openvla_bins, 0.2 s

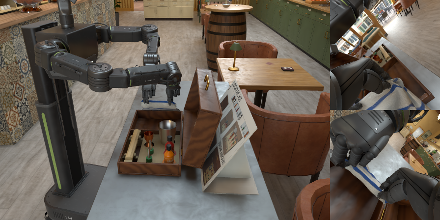R 25 -38 1329, 1 91 41, 8 -41 91, 0, tips 14 28 105, 20 41 105, 5 41 105, -8 36 47, -18 35 43. L -89 -42 1336, 0 92 40, 8 -40 92, 0, tips 10 -31 104, 20 -40 105, 5 -43 105, -9 -36 47, -18 -35 43. Base. Camera 694, -1 -89 -45

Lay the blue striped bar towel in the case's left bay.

126 152 117 122 128 129 0 128 128 128 128 128 128 128 128 128 128 128 128 128 128 128 127 153 118 120 128 128 0 128 128 128 128 128 128 128 128 128 128 128 128 128 128 128 128 128 128
